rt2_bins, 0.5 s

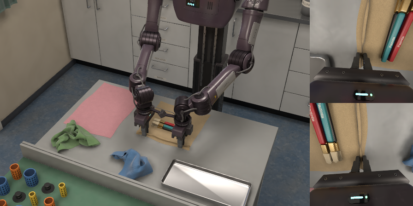R 512 -100 853, 0 0 -100, 100 -1 0, 9. L 517 74 853, 0 0 -100, -100 0 0, 10. Base. Camera 1699 501 2069, -71 -33 -62, -41 91 -1

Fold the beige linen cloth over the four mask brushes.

0 123 128 128 129 126 128 247 123 128 128 128 127 128 251 128 128 128
